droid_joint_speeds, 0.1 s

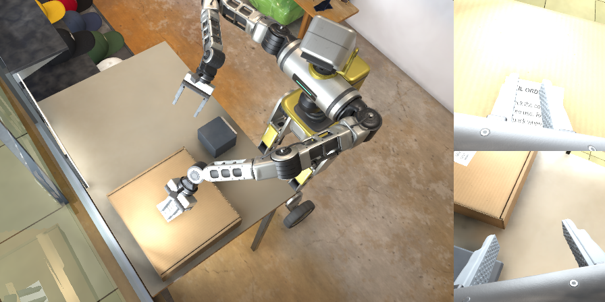R joints 107 78 -107 138 55 -60 -145, 436 -242 217, 69 14 -71, 47 -83 30, 78. L joints 91 -5 -126 44 -106 42 71, 695 15 92, 68 1 -73, 2 -100 0, 27. Torso joints 456. Base. Camera 849 468 1403, -32 -35 -88, -80 59 5

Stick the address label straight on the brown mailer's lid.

[-0.01, -0.01, 0.00, -0.02, 0.01, 0.01, -0.01, 0.29, -0.10, -0.05, 0.01, -0.17, 0.02, -0.04, -0.09, 0.76, -0.001, 0.000, 0.000, 0.00]
